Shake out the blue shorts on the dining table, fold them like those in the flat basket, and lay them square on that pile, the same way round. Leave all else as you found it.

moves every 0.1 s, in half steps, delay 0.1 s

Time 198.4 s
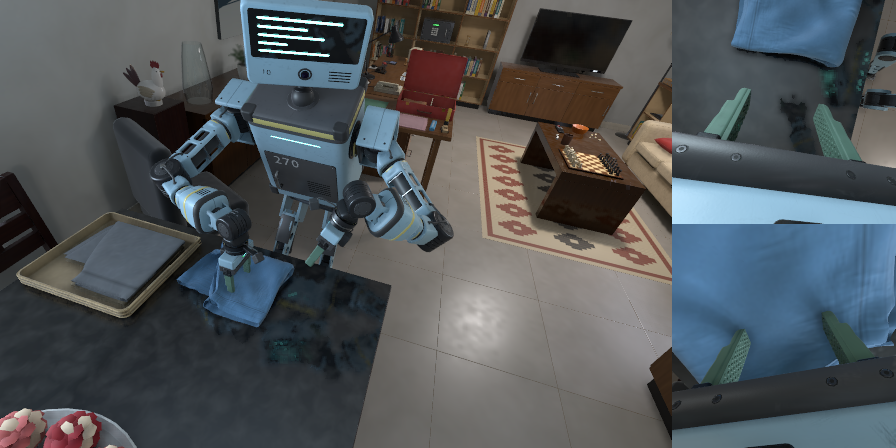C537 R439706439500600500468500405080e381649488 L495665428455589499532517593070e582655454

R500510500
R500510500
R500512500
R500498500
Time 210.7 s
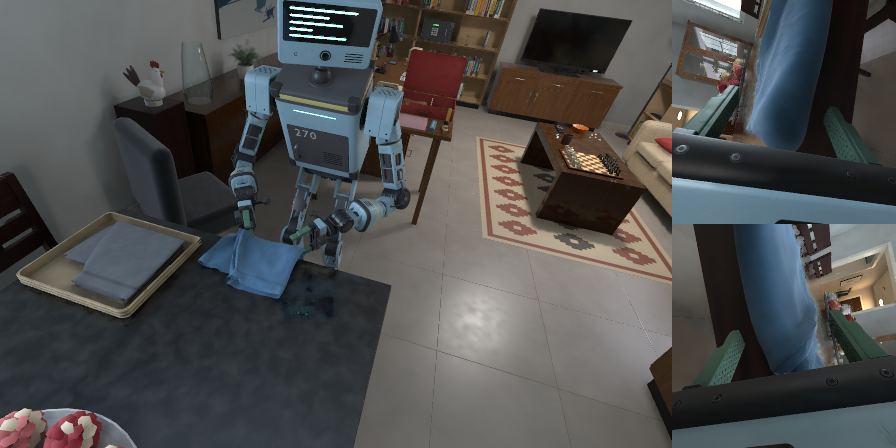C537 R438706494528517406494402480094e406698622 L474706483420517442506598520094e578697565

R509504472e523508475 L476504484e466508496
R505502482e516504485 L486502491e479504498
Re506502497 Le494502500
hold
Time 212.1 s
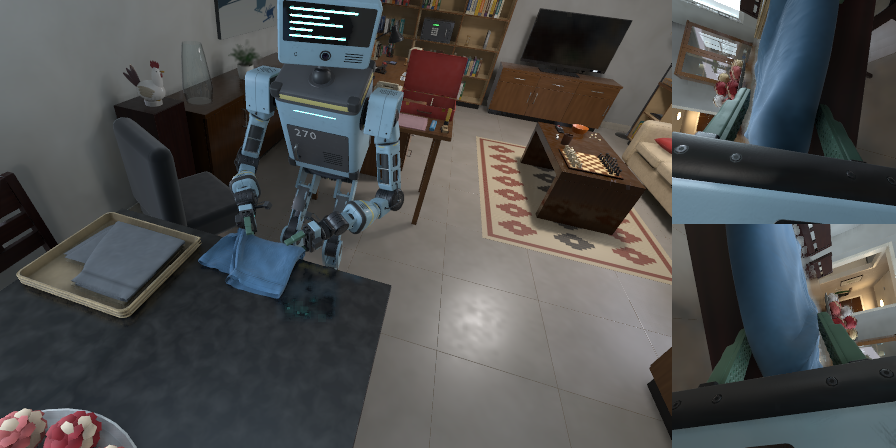C537 R439707489528517406494402480064e411699617 L470707480420517442507598520064e572699564

hold
R500500500500500500486 L500500500500500500486
hold
hold
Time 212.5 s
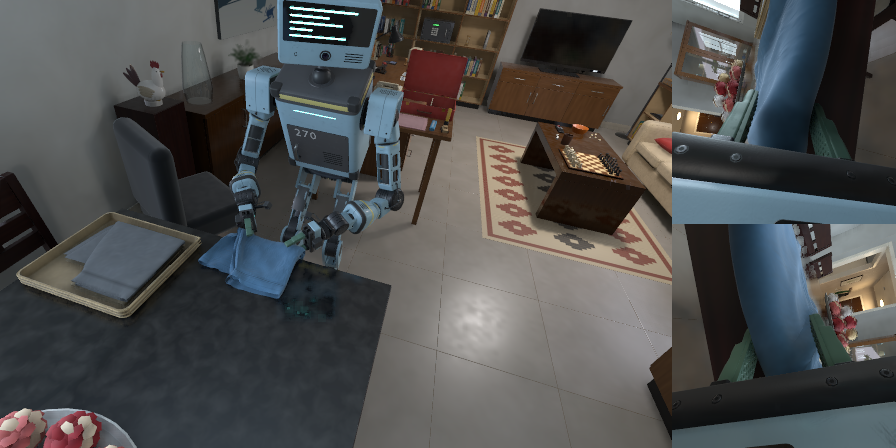C537 R439707489528517406494402480048e411699617 L470707480420517442507598520048e572699564

hold
R500500500500500500488 L500500500500500500490
L500500500500500500490
L500500500500500500497
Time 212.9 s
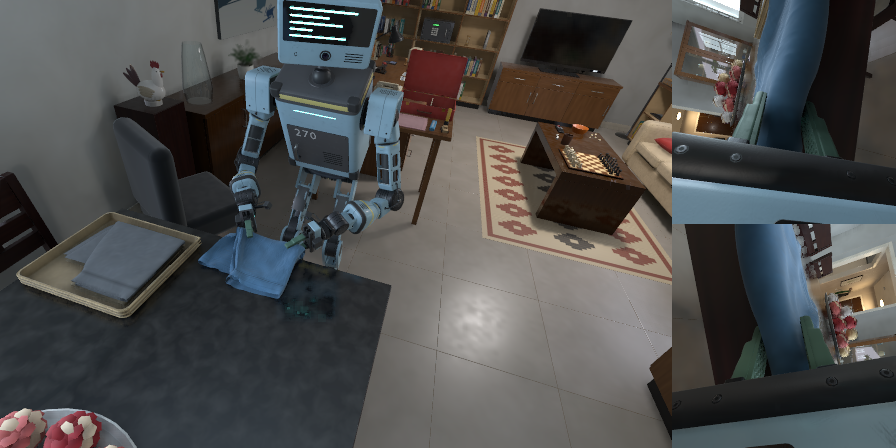C537 R439707489528517406494402480036e411699617 L470707480420517442507598520038e572699564

hold
hold
hold
R500500500500500500490 L500500500500500500490
R500500500500500500490
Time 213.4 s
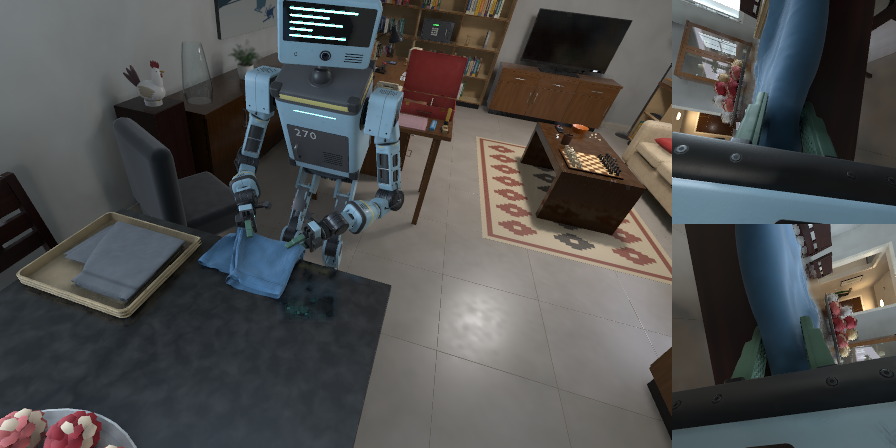C537 R439707489528517406494402480036e411699617 L470707480420517442507598520028e572699564

R500500500500500500490 L500500500500500500497
R500500500500500500497
hold
hold
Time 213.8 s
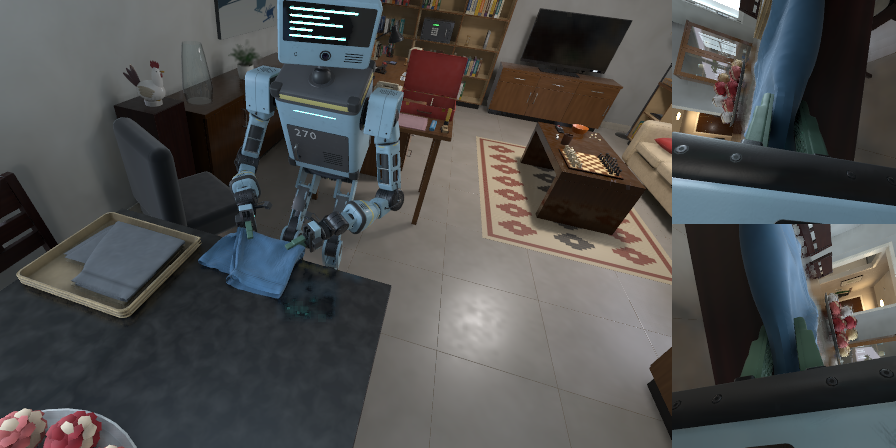C537 R439707489528517406494402480023e411699617 L470707480420517442507598520023e572699564

R500500500500500500490 L500500500500500500490
R500500500500500500490 L500500500500500500490
R500500500500500500493 L500500500500500500492
R500500500500500500493 L500500500500500500492
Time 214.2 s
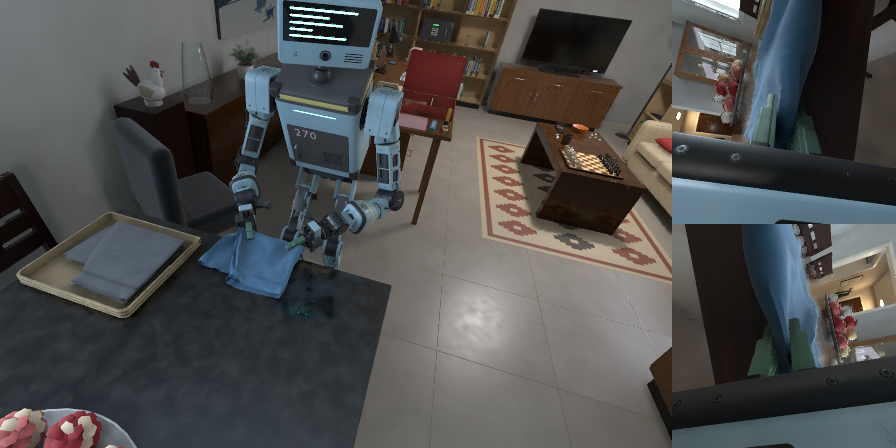C537 R439707489528517406494402480009e411699617 L470707480420517442507598520012e572699564

L501500499500500500494
L501500499500500500494
L501500499500500500494
hold
hold
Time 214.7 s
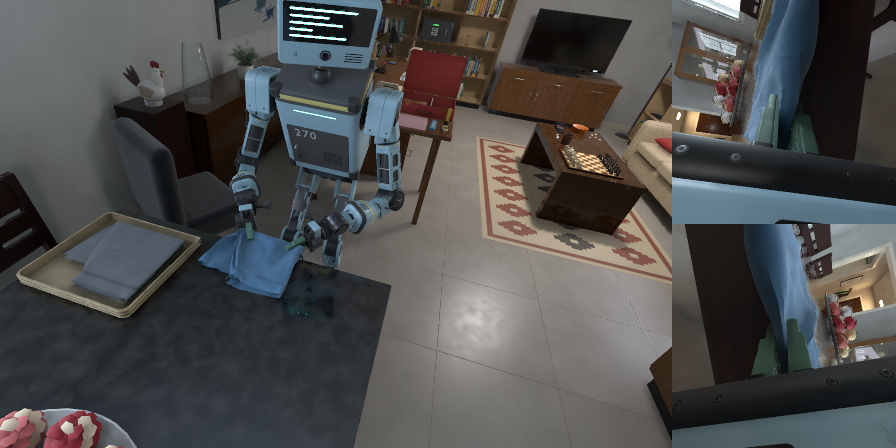C537 R439707489528517406494402480009e411699617 L470706480420517442506598520011e572698564

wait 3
R497502500
hold
R499500499
hold
hold
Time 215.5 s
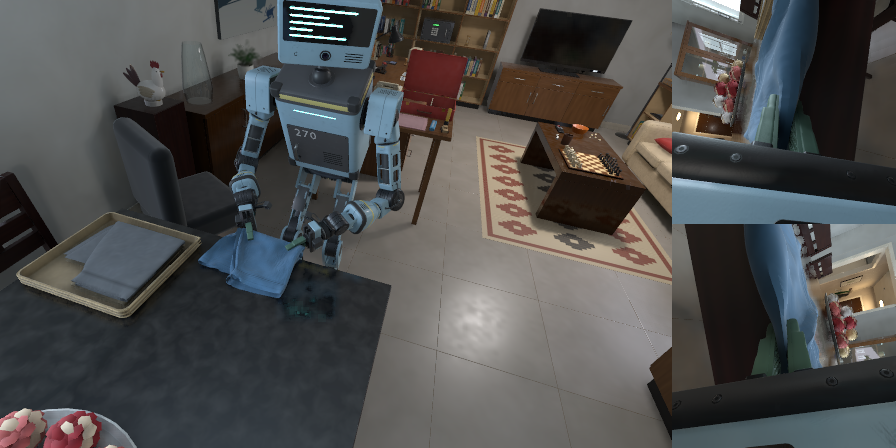C537 R439707489529517406494402480009e410699617 L470706480420517443506598520011e572698564

R497488500504500499500 L500490500504500499500
R497476500509500495500 L500478500510500496500
R499470499511500495500 L500472497511500495500
R499468499511500495500 L500470497510498496500
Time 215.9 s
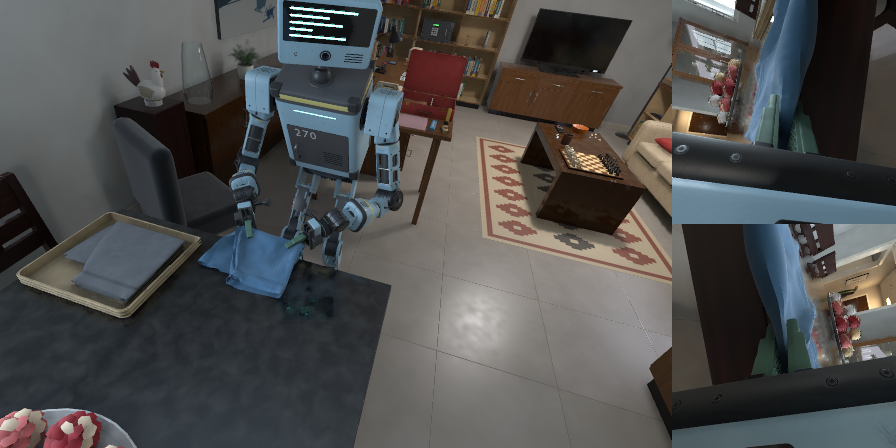C537 R439704489529521407492403476009e411699616 L470703480420521444508597525011e571699564

R499462496514500495500 L499464496511500495500
R496458493517500495500e515502472 L497458494516500493500
R497456491519500494500 L497456491519500494500
R497458491519500494500 L497458491520500495500
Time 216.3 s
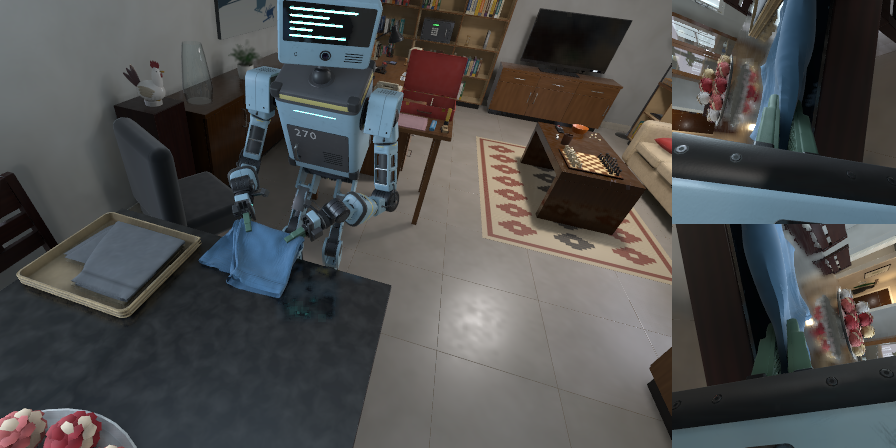C537 R438695488530530410488407465009e414700612 L470695479421530446512593535010e566699562

R497456491519500494500 L497456491519500494500e468494469
R496456493519500494500 L497456491519498494500e469492466
R497458491516500493500 L497458491519500494500e473488460
R496460490516500493500 L498460489517500495500e476486457
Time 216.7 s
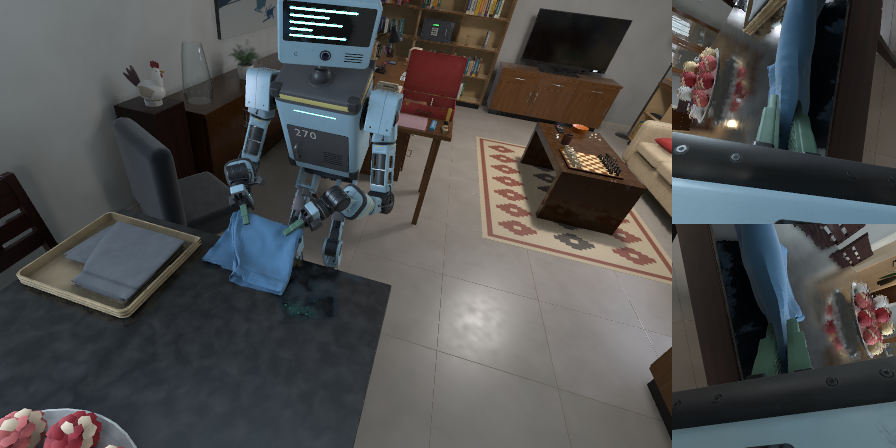C537 R438686486532541415484414452009e414698603 L469686477423541451516586548010e560698555

R496460490516498493500 L496462490514500495500
R496460490516498493500 L496462490514500495500
R496460490516500496500 L496460490516500493500
R498460489516500496500 L496460490517500495500
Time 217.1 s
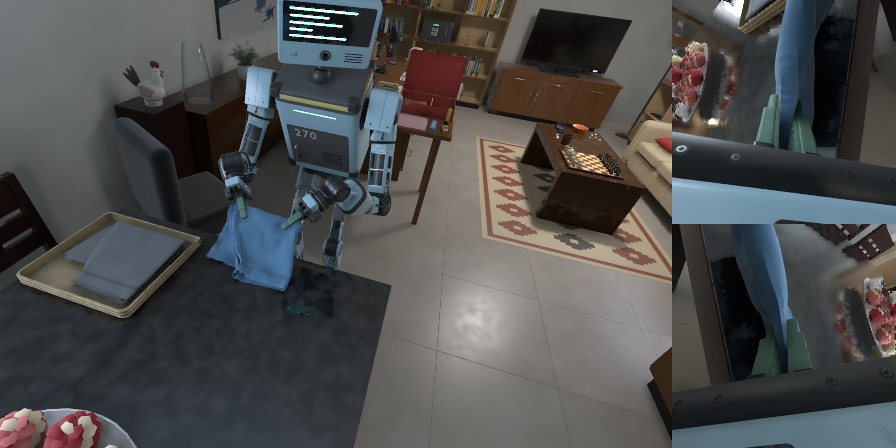C537 R437677484534550420480421442008e412695592 L469677475425550457519579557010e555694546

R498460489516500493500 L498460489516500496500
R496460490516500493500e499474449 L496460490514500495500
R497460491516500496500e500472450 L496460490516500493500
R497460491516498496500e497468450 L496460490516500496500
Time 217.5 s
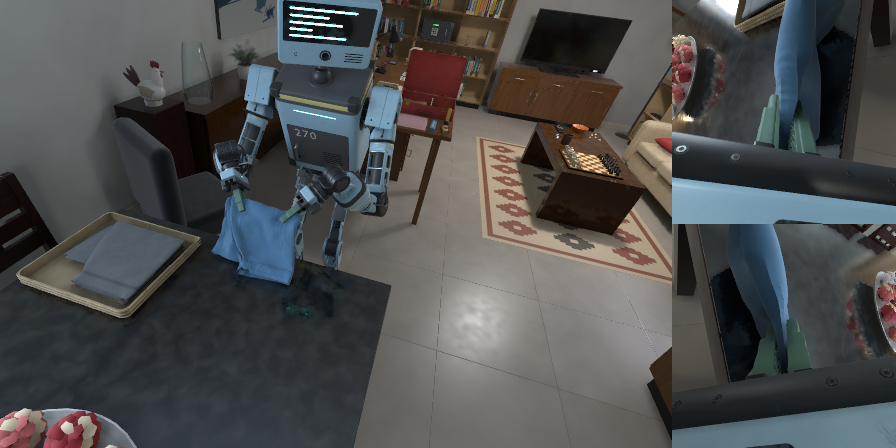C537 R436669481536557426477429433008e411689580 L468669472427558463523571567010e550688535

R496458490514498495500 L496458490513500496500
R498454489511500495500 L496456490513500496500e470466462
R498452489511500495500 L496452490513500496500e470462462
R496454490513500496500e482456457 L496452490511500495500
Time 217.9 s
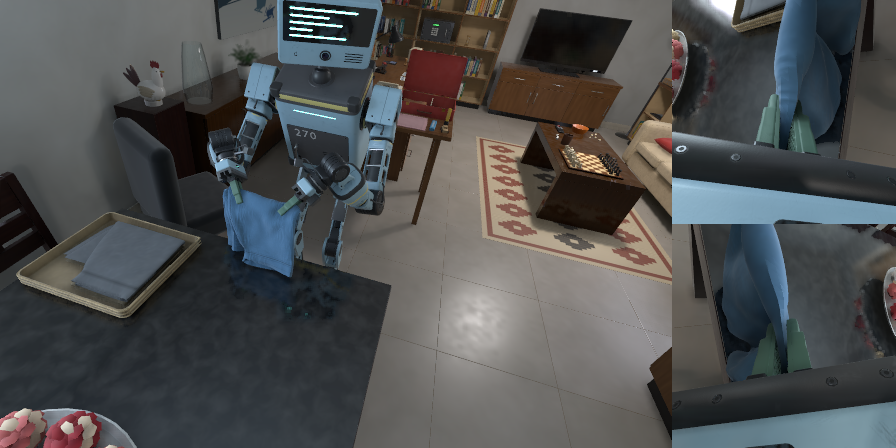C537 R435659479538563433475437426008e410682569 L467659470429564469525563574009e544681527

R496452490513500496500e467448462 L496452490511500495500e489452456
R496454490513500496500e463446466 L496454490513500496500e501448455
R496452490511500495500e466444469 L498452489511500498500e507444455
R497452491511500495500e470444471 L498452489513500496500e507442458
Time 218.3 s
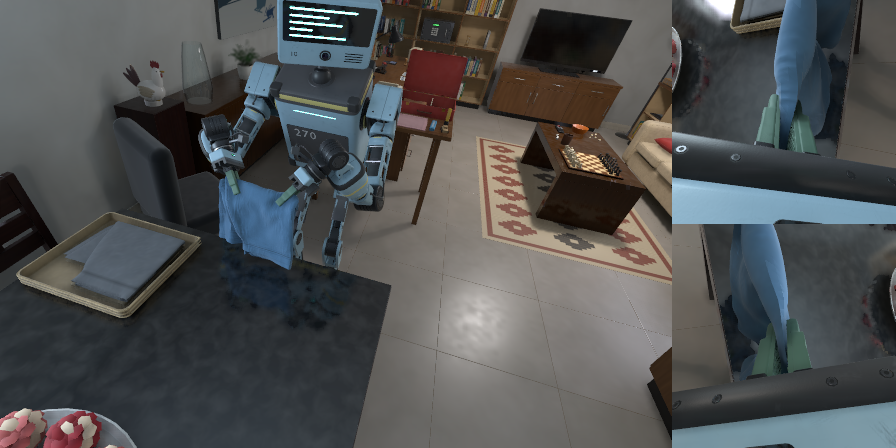C537 R435649476540569439473445421008e404671560 L466649468432569475527555579009e542671517

R496452490511500498500e474442472 L496452490513500496500e507440461
R496456490511500498500e485448473 L497456491511500498500e507444466
R499474496 L499472496e503466480
R501490499 L500490497501500499500
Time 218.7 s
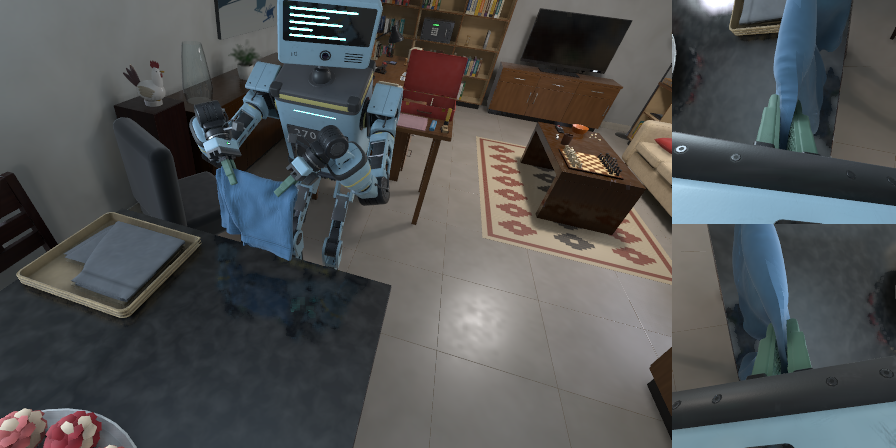C537 R434640474542572445472453417008e399659554 L465640466433572481528547584009e543658509

R500498500
hold
hold
hold
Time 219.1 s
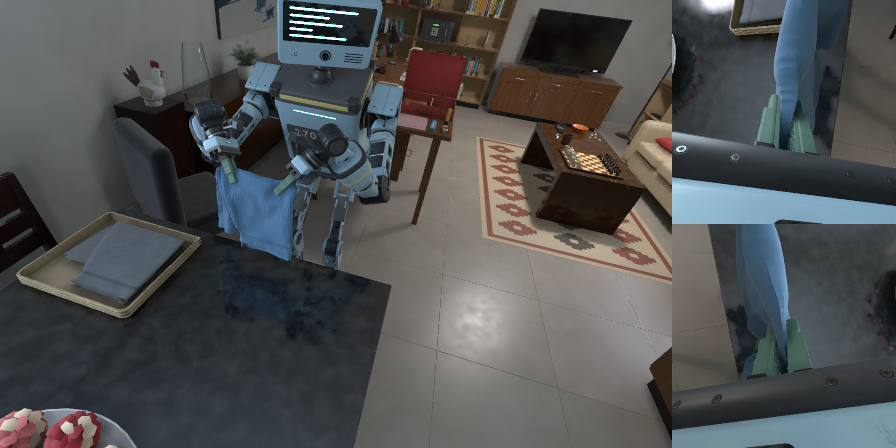C537 R434639474542572445472453417008e399657553 L465639465434573481528547584009e543656508

hold
hold
R500500500501500499500
hold
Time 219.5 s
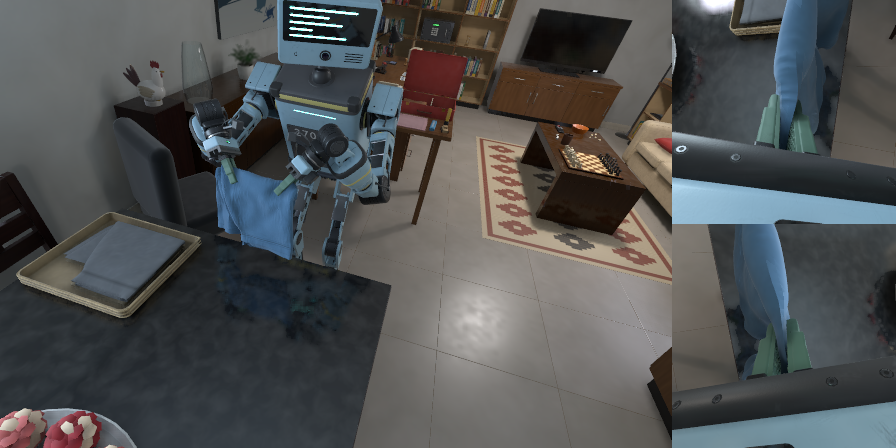C537 R434639474542572445472453417008e399658553 L465639465434572481528547584009e543656508

hold
hold
hold
hold
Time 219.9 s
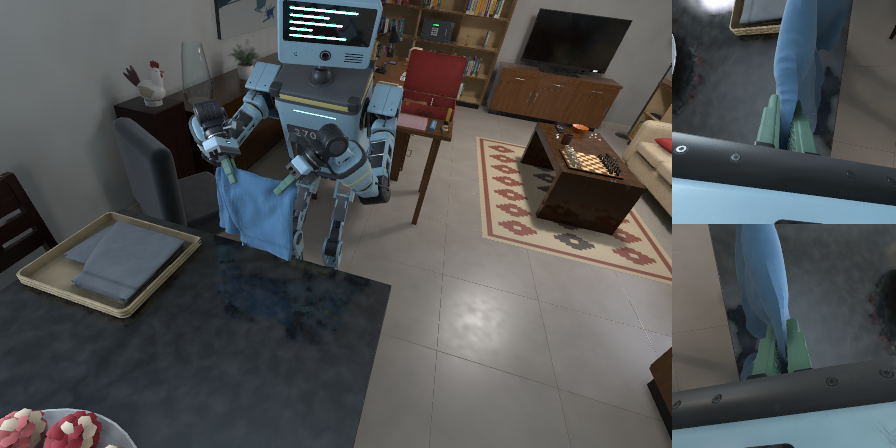C537 R434639474542572445471453416008e399657553 L465639465434573481528547584009e543656508

hold
hold
hold
hold
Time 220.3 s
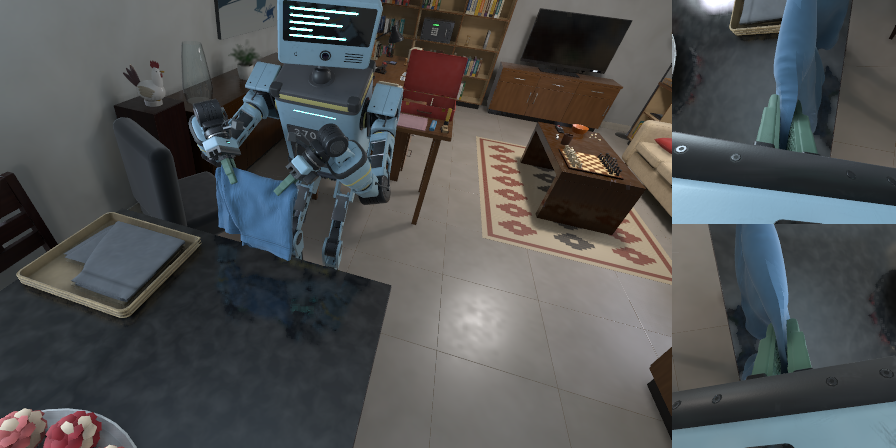C537 R434639474542572445471453416008e399657553 L465639465434573481528547584009e543656508

hold
hold
hold
hold
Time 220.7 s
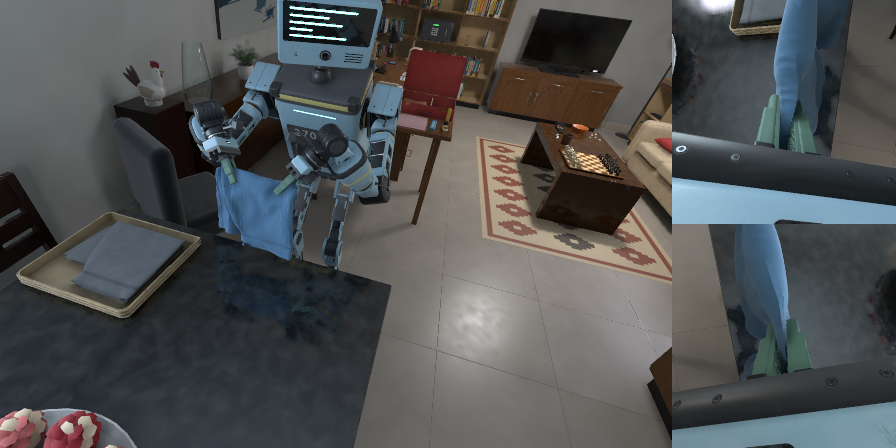C537 R434639474542572445471453416008e399657553 L465639465434573481528547584009e543656508

hold
hold
B502497500
B505493500
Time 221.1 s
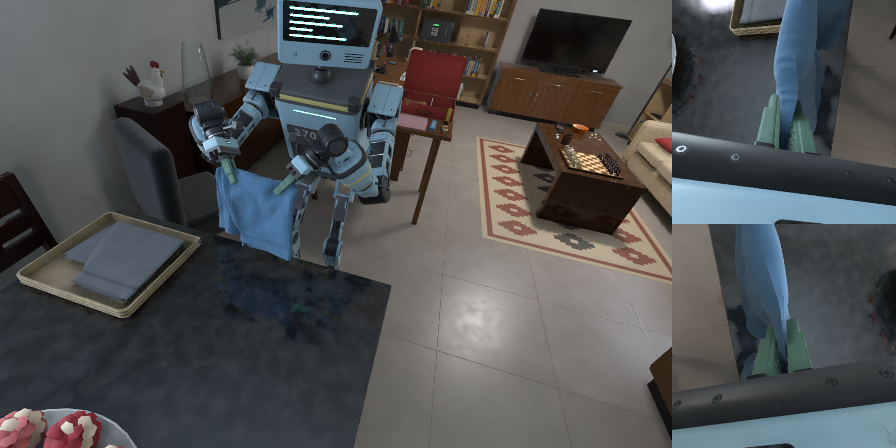C537 R434639474542572445471453416008e399657553 L465639465434572481528547584009e543656508

B508489500
B511486500
B514483500
B516479500
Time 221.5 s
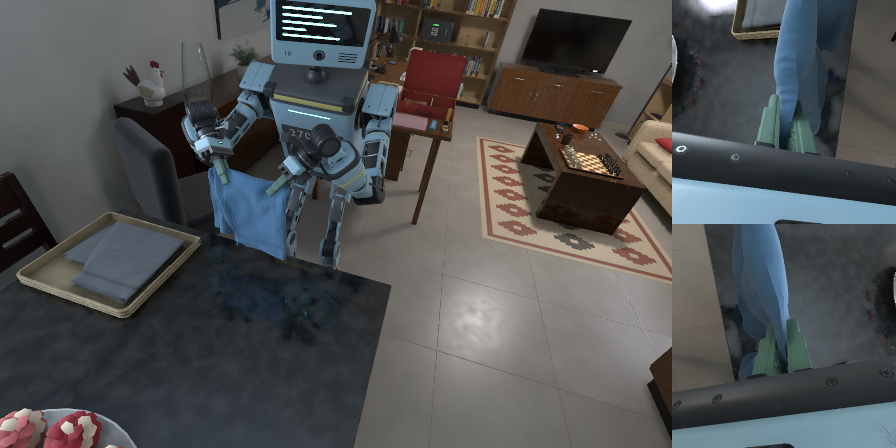C537 R428639472542572445471453416008e394657552 L459639463434572481528547584009e538656506

R499500501 B518475500
B520473500
B522471500
L500500500 B524468500
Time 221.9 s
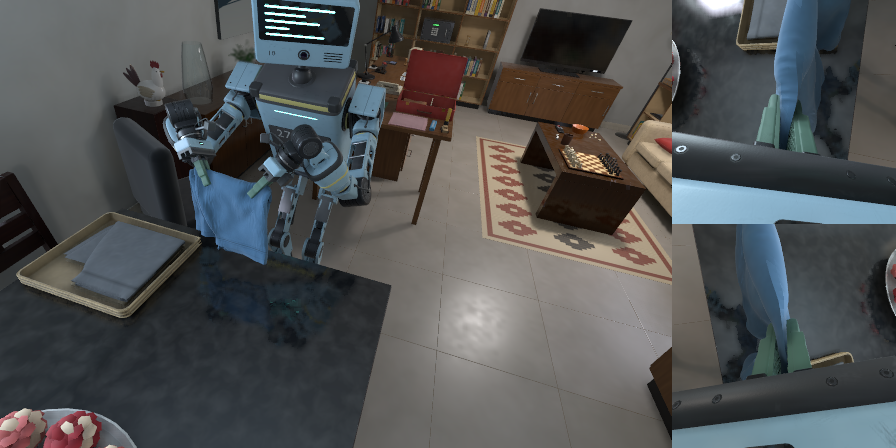C537 R414639468542572445471453416008e381658547 L446639459434572481528547584009e526656502

B525466500
B526465500
B527464500
B528463500
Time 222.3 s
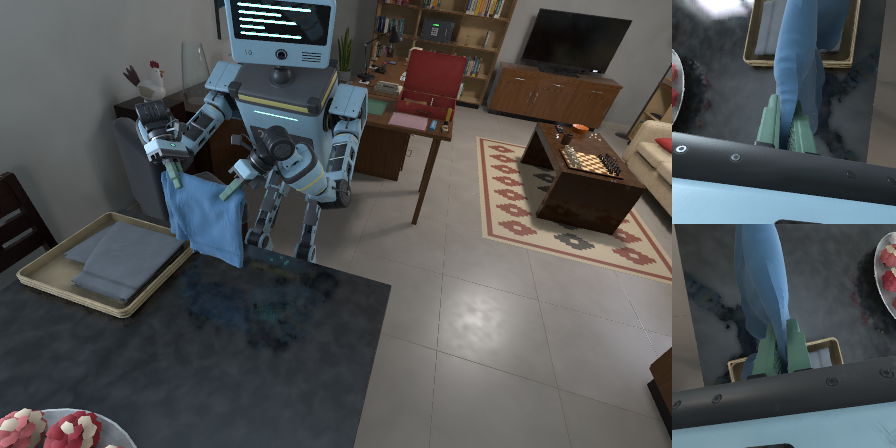C537 R397639461542572445471453416008e364658541 L428639452434573481528547584009e508656495

B528462500
B528462500
B528462500
B528463500
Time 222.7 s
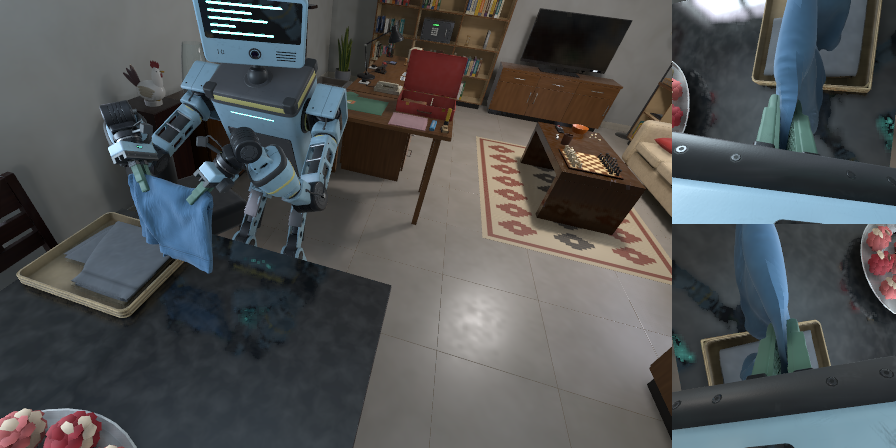C537 R377639454542572445471453416008e345658534 L408639445434573481528547584009e489656489

B527465500
B526466500
B524468501
B522470501
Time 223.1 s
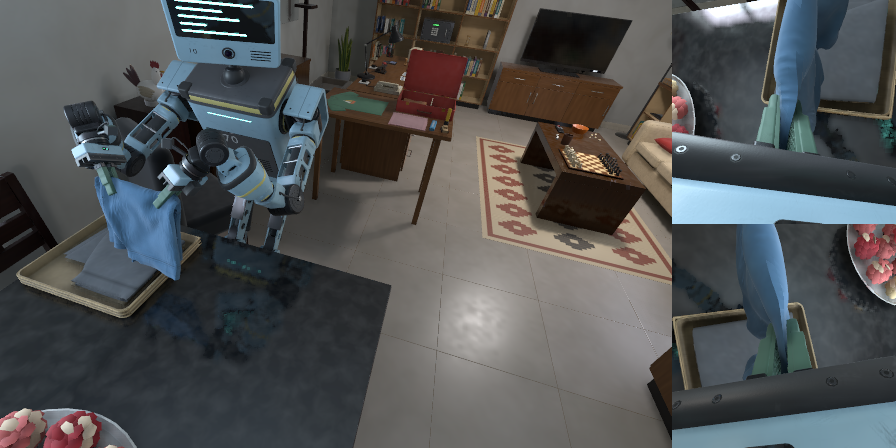C537 R358639447542572445471453416008e326658527 L390639438434573481528547584009e470656482

B520472500
B518475499
B516478500
B514482500
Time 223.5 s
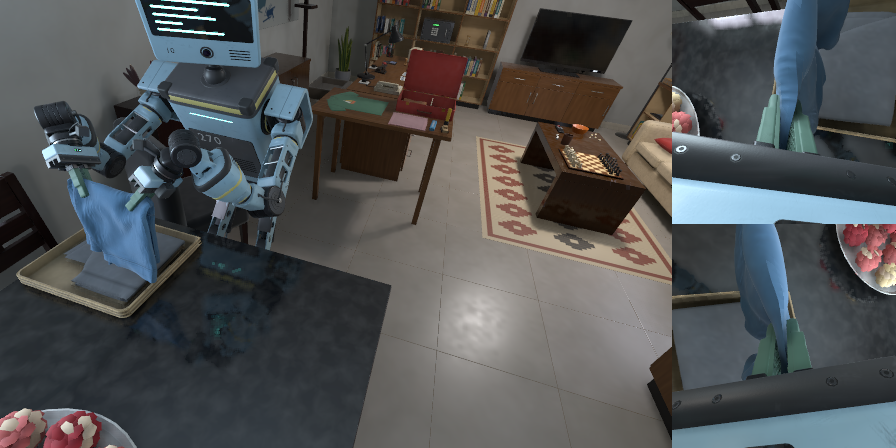C537 R344639443542572445471453416008e311658522 L376639434434573481528547584009e455656477

B512485500
B509489500
B506493500
B502497500
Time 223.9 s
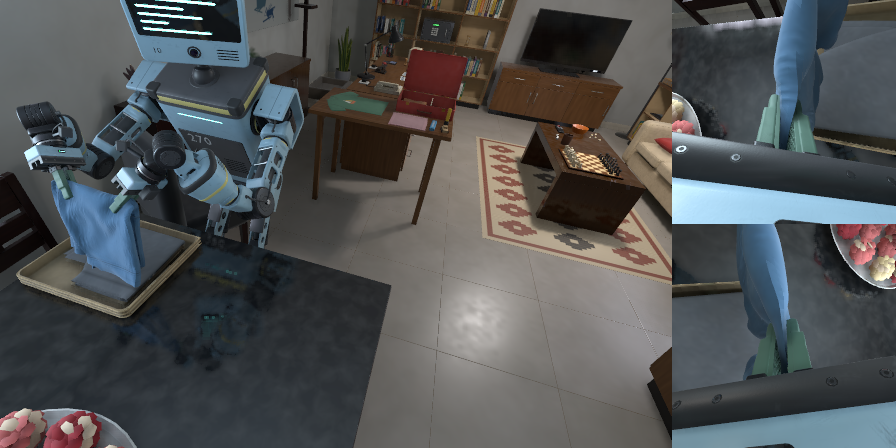C537 R337639440542572445471453416008e303658519 L369639431434573481528547584009e447656474

hold
hold
hold
hold
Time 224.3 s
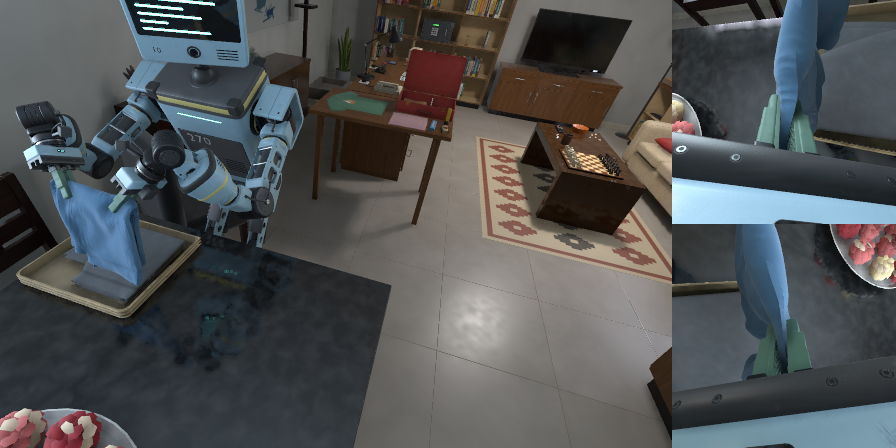C537 R337639440542572445472453416008e302658519 L369639431434572481528547584009e447656473

hold
hold
hold
hold
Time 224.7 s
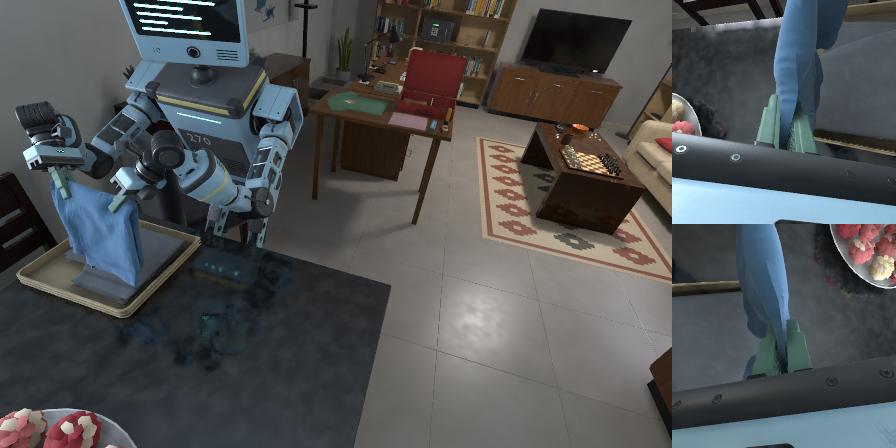C537 R337639440542572445472453416008e302658519 L369639431434572481528547584009e446656473

hold
hold
hold
hold
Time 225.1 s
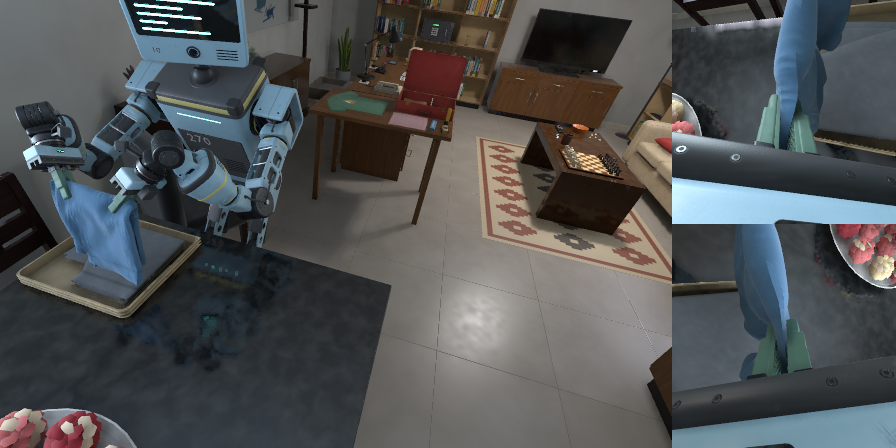C537 R337639440542572445472453416008e302658519 L369639431434573481528547584009e446656473

hold
hold
hold
hold
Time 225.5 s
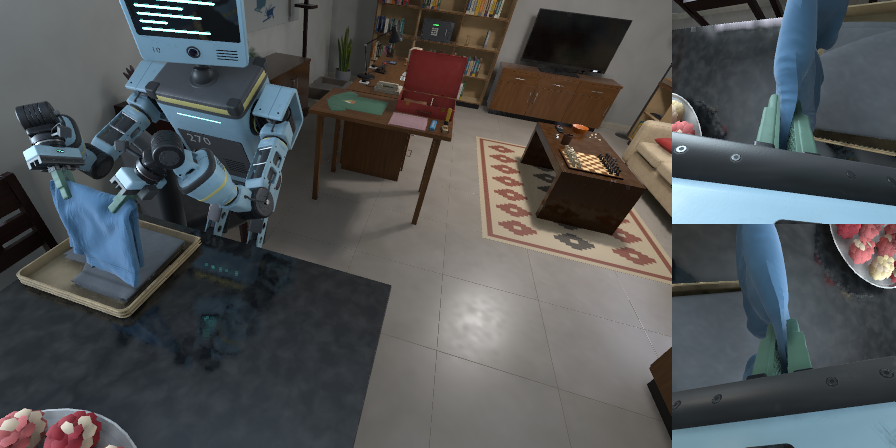C537 R337639440542572445472453416008e302658519 L369639431434573481528547584009e446656473

hold
hold
hold
hold
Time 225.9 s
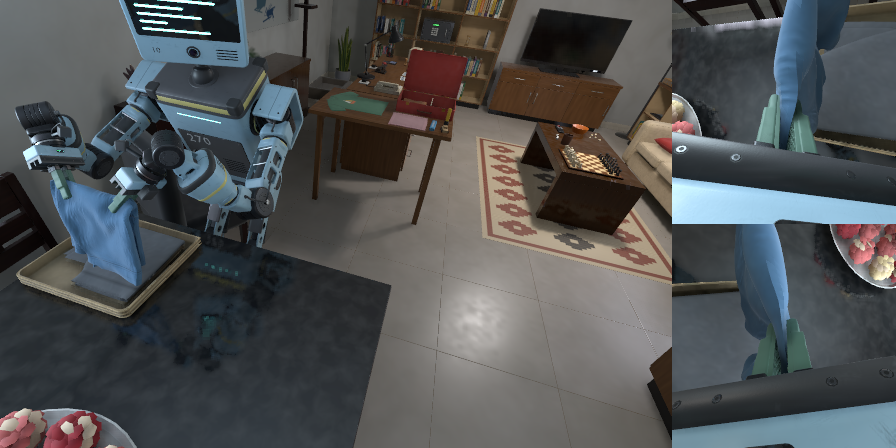C537 R337639440542572445472453416008e302658519 L369639431434573481528547584009e446656473

hold
hold
hold
hold
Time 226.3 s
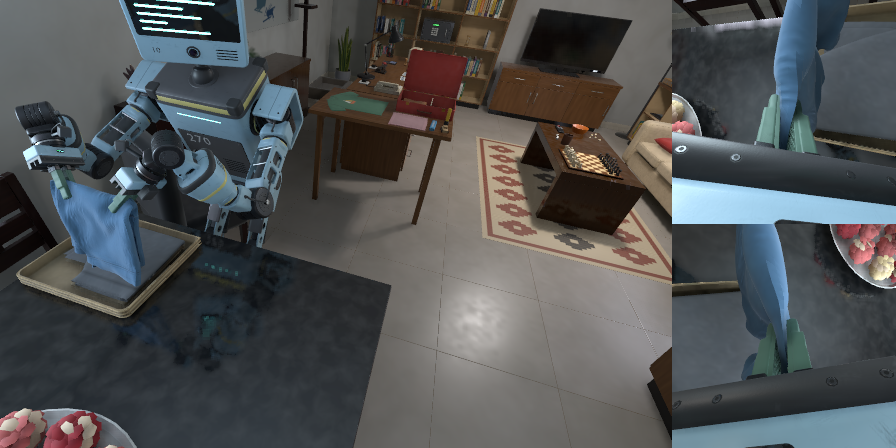C537 R337639440542572445472453416008e302658519 L369639431434573481528547584009e446656473

hold
hold
hold
hold
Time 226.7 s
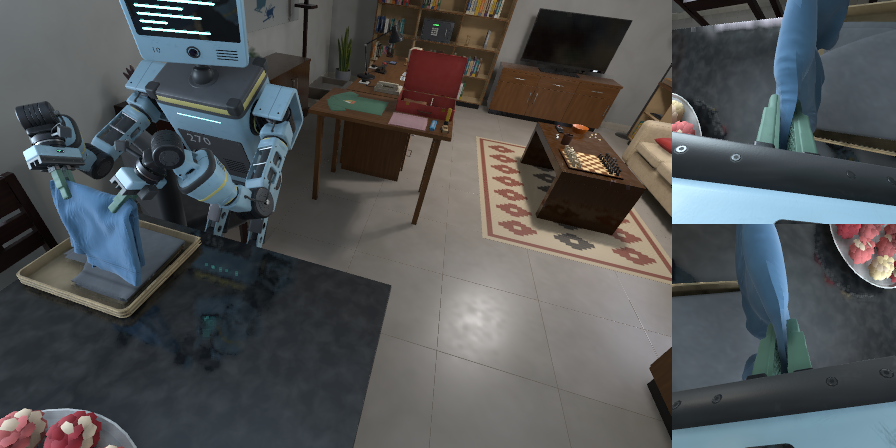C537 R337639440542572445472453416008e302658519 L369639431434573481528547584009e446656473

hold
hold
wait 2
R490506490 L490506490
R479512481 L479512481
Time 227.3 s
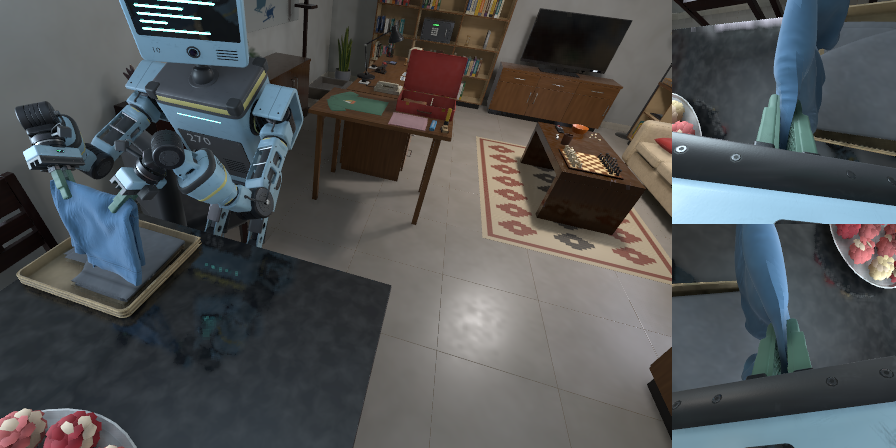C537 R337639440542572445472453416008e302658519 L369639431434573481528547584009e446656473

R475514477 L477516478
R477514478 L477514478
R478514479 L477514478
R478512477500498500500 L477514478
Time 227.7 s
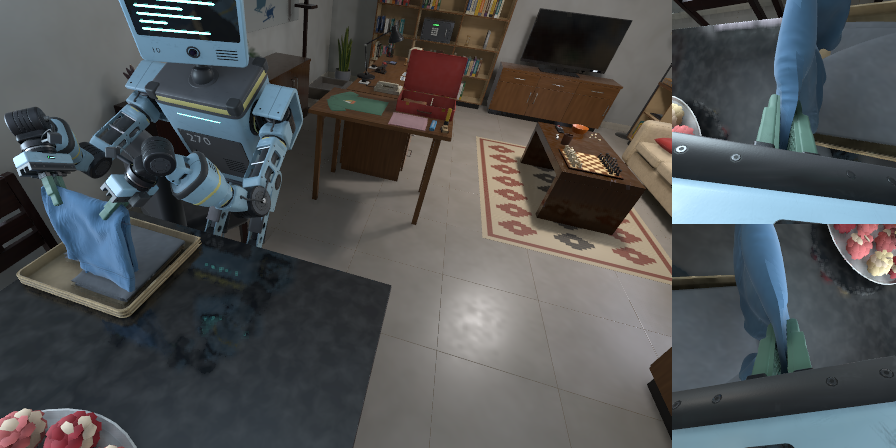C537 R332642435542572446472454416008e301657519 L364642426434573482528547584009e444655473

R478512477 L477514478
R478514477 L477514478
R477516478 L478514479
R478512479 L481512480501498501500
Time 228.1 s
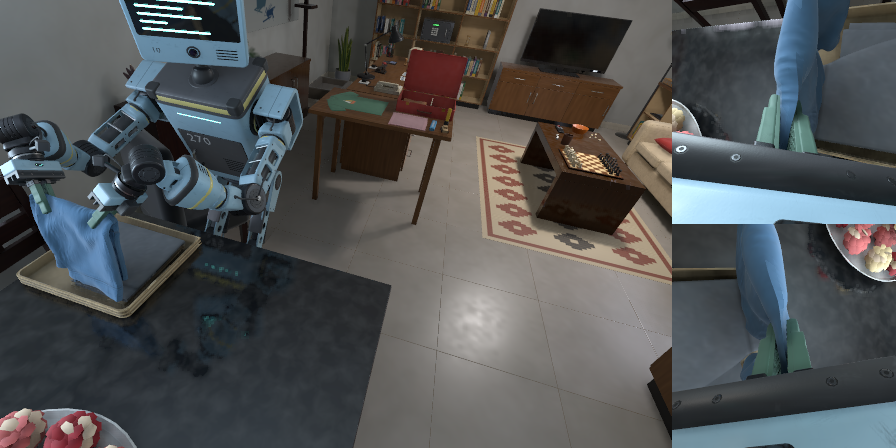C537 R327645430543573446472454416008e300655518 L359646421434573482528547584009e440653473

R488506487 L488506487
hold
hold
L501500501
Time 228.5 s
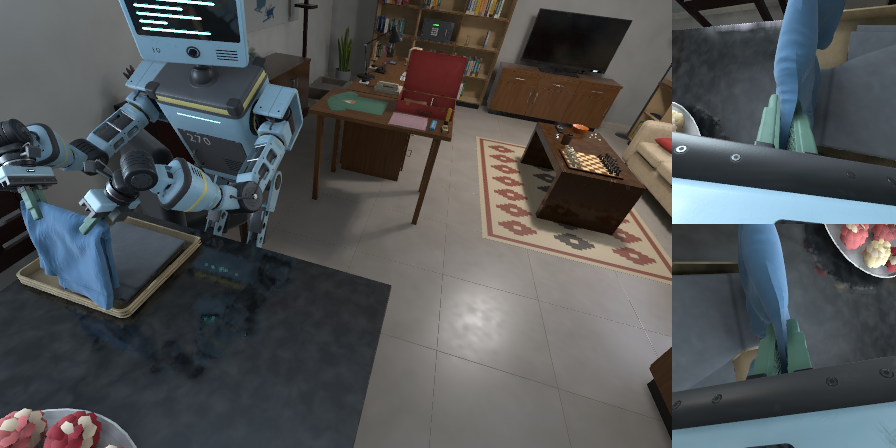C537 R324647427543572446472454416008e299654518 L356647418433572481527547584009e438651473

hold
hold
hold
hold
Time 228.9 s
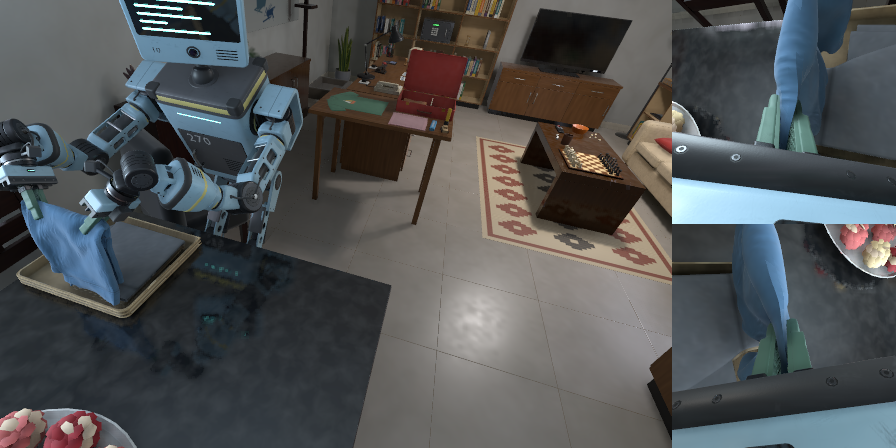C537 R324647427543572446472453416008e300654518 L356647418433572481527547584009e438652473

hold
R501498501 L501498501
hold
hold
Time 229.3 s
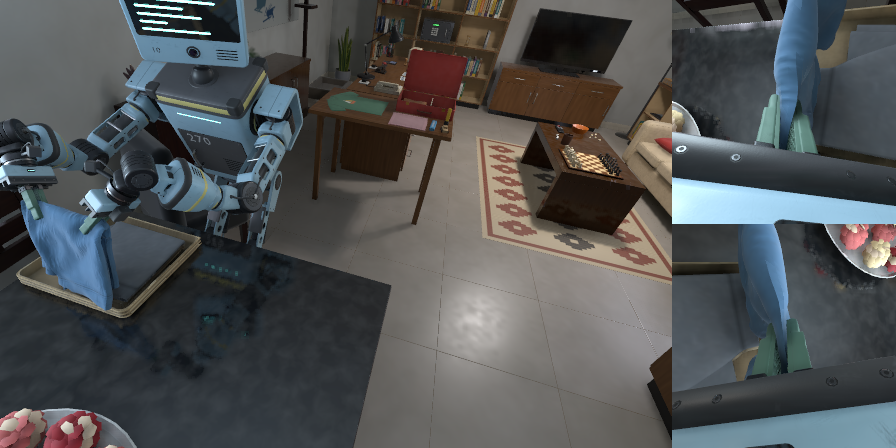C537 R325647427543572446472453416008e300654518 L356647418434572481527547584009e439652473

hold
L500500500
hold
hold
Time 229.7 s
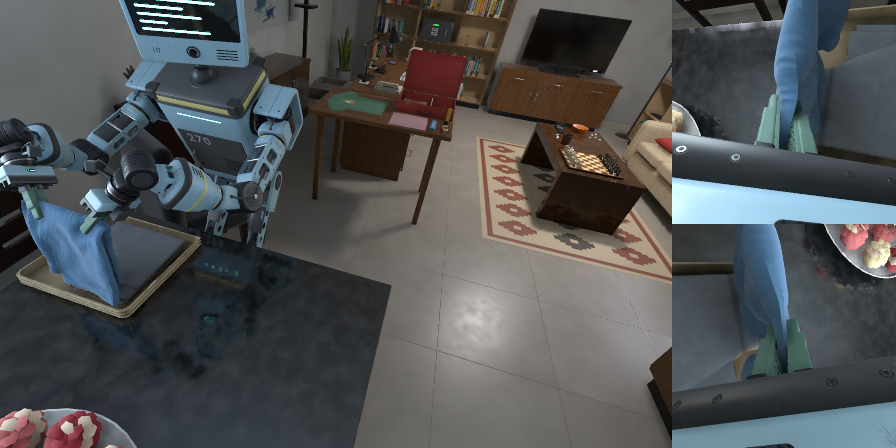C537 R325647427543572446472453416008e300654518 L356647418433572481527547584009e439652473

hold
hold
hold
hold
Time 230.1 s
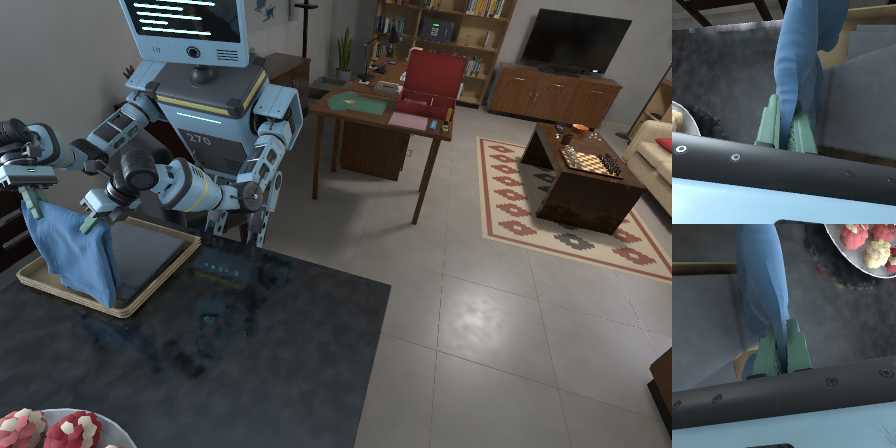C537 R325647427543572446472453416008e300654518 L356647418433572481527547584009e439652473

hold
hold
hold
hold
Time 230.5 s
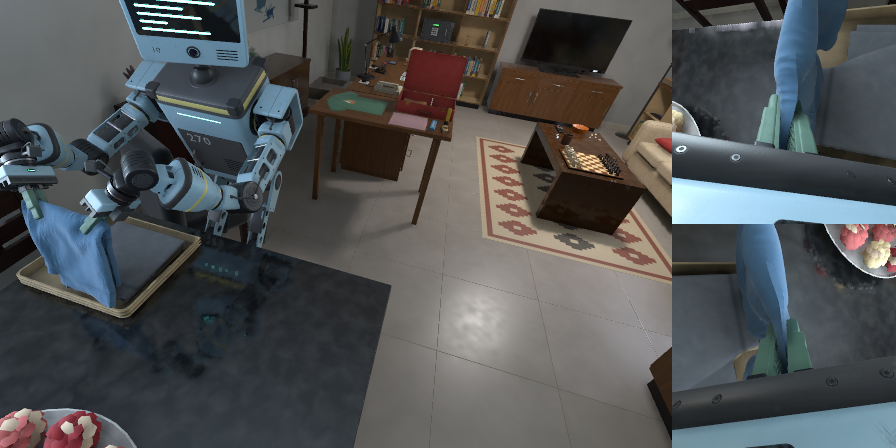C537 R325647427543572446472453416008e300654518 L356647418433572481527547584009e439652473

hold
hold
hold
hold
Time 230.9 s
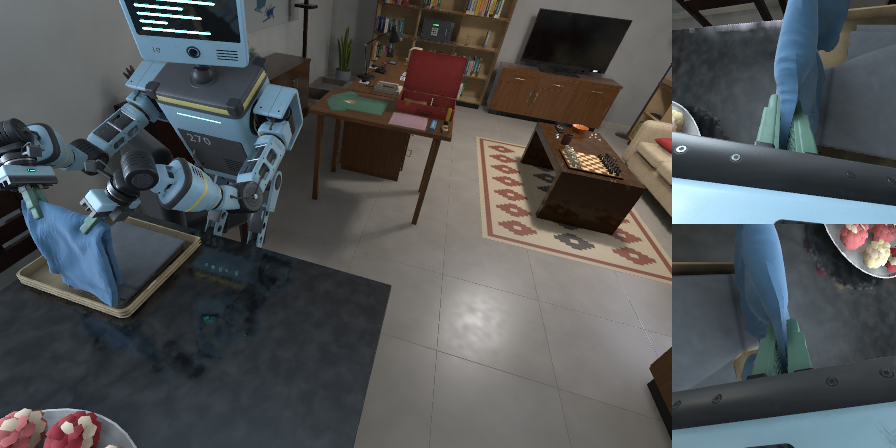C537 R325647427543572446472453416008e300654518 L356647418433572481527547584009e439652473

hold
hold
hold
R501512507e505514506 L503512506
